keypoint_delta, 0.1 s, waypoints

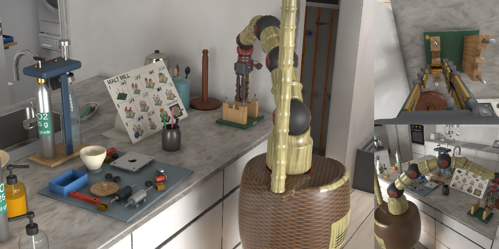R 271 885 2633, 0 100 0, -57 0 -82, 35. Base. Camera 990, 0 36 93, 100 0 0

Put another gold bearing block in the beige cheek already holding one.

R500430490500500500500500500 B500500500
